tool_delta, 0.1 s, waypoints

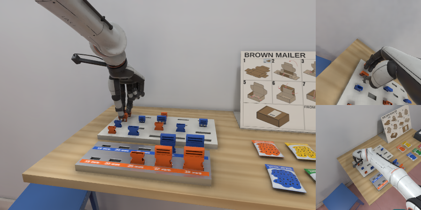R -131 259 772, 1 100 3, 19 -4 98, 23, tips 22 44 176, 34 89 178, 9 89 178, -14 57 94, -31 56 84. Base. Camera 318, 0 30 96, 100 1 0

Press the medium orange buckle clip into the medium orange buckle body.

R500500511500500500489t500506500i500494500m500492499r500500499l501500499 B500501500
